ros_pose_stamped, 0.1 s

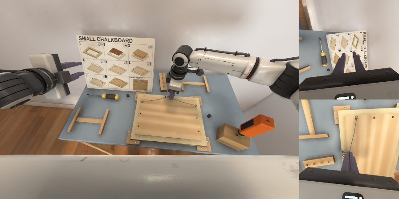R 490 -120 59, -1 0 -100, -96 27 1, 1. L 501 296 251, 85 0 -52, 52 -1 85, 30. Base. Head 0 57. Camera 140 0 570, 55 0 -84, 0 -100 0
right_pose: {position: {x: 0.4902, y: -0.1198, z: 0.0588}, orientation: {x: 0.603, y: -0.798, z: -0.001, w: 0.004}}
right_gripper: {position: 0.0008}
left_pose: {position: {x: 0.5013, y: 0.2961, z: 0.2513}, orientation: {x: 0.619, y: 0.614, z: 0.346, w: 0.346}}
left_gripper: {position: 0.0296}
base: {forward: 0.0000, left: 0.0000, turn_left: 0.000}
head: {pan: 0.002, tilt: 0.992}

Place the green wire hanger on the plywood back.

right_pose: {position: {x: 0.4902, y: -0.1209, z: 0.0548}, orientation: {x: 0.603, y: -0.798, z: -0.003, w: 0.001}}
right_gripper: {position: 0.0001}
base: {forward: -0.0001, left: 0.0000, turn_left: 0.000}
